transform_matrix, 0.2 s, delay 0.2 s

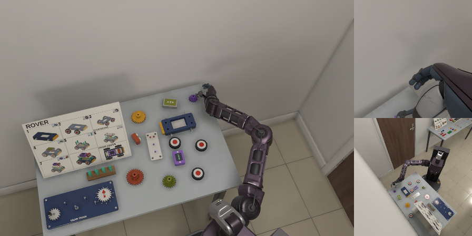R 617 -510 96, 74 6 -67, 8 -100 0, 49, tips 13 8 105, 20 70 105, 5 70 105, -8 34 56, -18 33 50. Base. Camera -3 345 1646, 33 -37 -87, -72 -70 2
matrix: 0.668 0.078 0.740 0.617 0.053 -0.997 0.057 -0.510 0.742 0.001 -0.670 0.096; gripper: 0.049; thumb: 0.013 0.008 0.105; index: 0.020 0.070 0.105; middle: 0.005 0.070 0.105; ring: -0.008 0.034 0.056; little: -0.018 0.033 0.050
base: 0.000 0.000 0.000

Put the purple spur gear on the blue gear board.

matrix: 0.668 0.078 0.740 0.616 0.053 -0.997 0.058 -0.509 0.742 0.001 -0.670 0.096; ring: -0.008 0.033 0.056
base: -0.001 -0.003 0.019
